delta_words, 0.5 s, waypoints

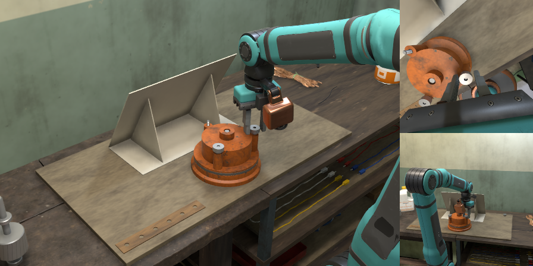R 146 717 1143, 0 100 0, 94 0 33, 35. Camera 841, 0 54 84, 100 0 0

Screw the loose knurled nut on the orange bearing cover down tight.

R left 1 near 1 cw 44 close 16
